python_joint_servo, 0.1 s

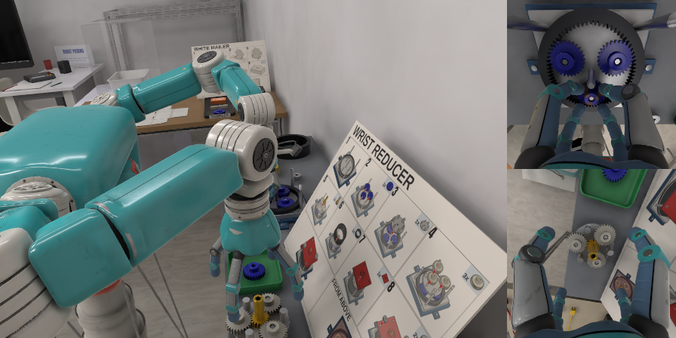R joints 90 95 -67 118 -70 94 -104, 386 -375 112, 0 1 -100, 85 -53 0, 121, tips 0 -68 123, 67 0 123, 0 67 123, -67 0 124. L joints 110 28 -87 87 -71 80 32, 444 -1 46, 0 0 -100, 69 -72 0, 31, tips 0 22 123, 22 0 123, 0 -22 123, -22 0 123. Torso joints 320. Base. Camera 363 -820 510, 7 90 -43, 99 -11 -8
right.servo_j([1.567, 1.653, -1.178, 2.051, -1.214, 1.638, -1.807])
right.gripper.move(0.121)
right.move_thumb(0.000, -0.068, 0.123)
right.move_index(0.067, 0.000, 0.123)
right.move_middle(0.000, 0.067, 0.123)
right.move_ring(-0.067, 0.000, 0.124)
left.servo_j([1.924, 0.497, -1.512, 1.517, -1.246, 1.402, 0.564])
left.gripper.move(0.031)
left.move_thumb(0.000, 0.022, 0.123)
left.move_index(0.022, 0.000, 0.123)
left.move_middle(0.000, -0.022, 0.123)
left.move_ring(-0.022, 0.000, 0.123)
torso.move(0.320)
base.move(0.000, 0.000, 0.000)

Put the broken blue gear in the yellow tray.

right.gripper.move(0.122)
right.move_thumb(0.000, -0.068, 0.124)
right.move_index(0.068, 0.000, 0.123)
right.move_ring(-0.067, 0.000, 0.123)
left.gripper.move(0.021)
left.move_thumb(0.000, 0.017, 0.123)
left.move_index(0.017, 0.000, 0.123)
left.move_middle(0.000, -0.017, 0.123)
left.move_ring(-0.017, 0.000, 0.123)
